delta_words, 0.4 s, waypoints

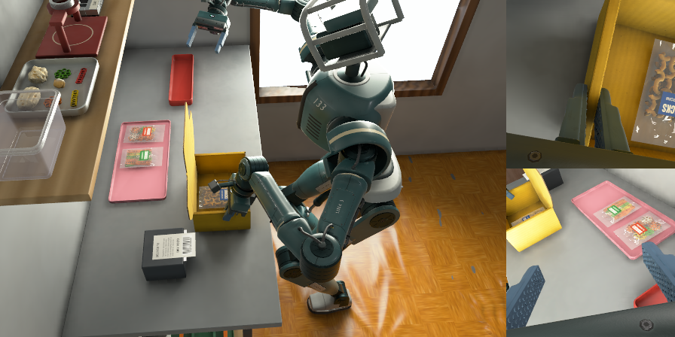R -171 865 1350, -32 46 -83, -93 -1 36, 97. L -73 1040 757, -36 93 -2, -7 -1 100, 9. Base. Camera 1117, 0 74 67, 100 0 0

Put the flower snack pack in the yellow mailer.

R right 1 tipaway 0 L right 1 near 16 tipaway 0 open 21 B500500500
